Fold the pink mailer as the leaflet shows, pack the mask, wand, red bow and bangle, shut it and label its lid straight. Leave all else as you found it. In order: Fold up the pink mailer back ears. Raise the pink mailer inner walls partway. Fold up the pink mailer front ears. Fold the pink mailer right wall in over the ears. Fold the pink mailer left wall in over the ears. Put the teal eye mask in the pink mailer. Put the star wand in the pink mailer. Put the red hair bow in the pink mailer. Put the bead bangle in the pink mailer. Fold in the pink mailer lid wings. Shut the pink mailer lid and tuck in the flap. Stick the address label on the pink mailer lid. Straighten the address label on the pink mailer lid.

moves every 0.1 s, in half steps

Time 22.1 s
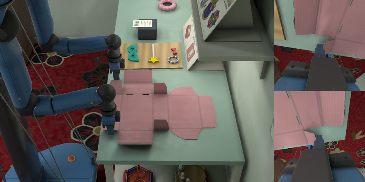C541 R462809531500600499496499400000e383758525 L465809619500600501496501400000e387758633

R501486546506500500500 L499486454494500500500
R501494554506500500500 L499496446494500500500
R503496558506500500500 L499498444494500500500
R503504558508500500500 L499504442490500500500
R501512558512500500500 L499512442488500500500
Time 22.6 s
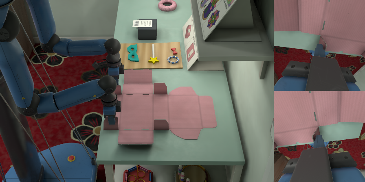C541 R463809546500600506496506400000e385758525 L465809604500600494496494400000e389758632

R501524554514500500500 L499522446486500500500
R501532548514500500500 L499532452486500500500
R501534534510500500500 L499536464490500500500
R501534522 L499534476
R500528514 L500526488
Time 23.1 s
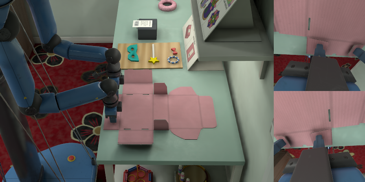C541 R463817556500599514496514401000e386758526 L464817594499599486497486401000e390758631

R500520506 L500520494
R500512502496500500500 L498512498504500500500
R500510502 L500510498506500500500
R500492506504500500500 L498492494498500502500
R498470510512500500500 L498470490488500502500
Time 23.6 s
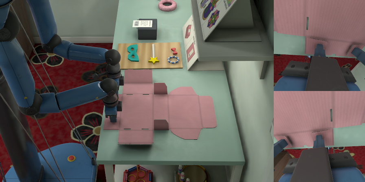C541 R463817557501599514496514401000e386758526 L464817593499599486497486401000e391758631

R498446514510500500500 L500446488490500500500
R498436514 L498436486
R498446510 L498448488
R500464506 L500464494
R502482502 L502482498
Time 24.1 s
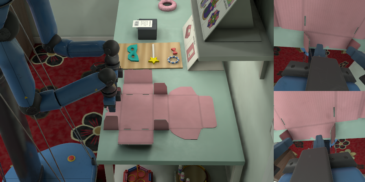C541 R463803560501598517496517402000e387758526 L464803590500599483497483402000e391758631

L502494500
hold
hold
hold
hold
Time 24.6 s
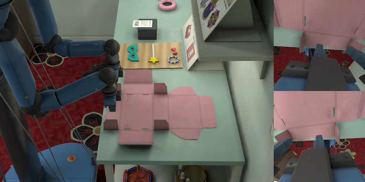C541 R463803560501598517496517402000e387758526 L464803590499599483497483402000e392758630

hold
R498500500
hold
hold
hold
R488500498496500500500 L512500496502514498540
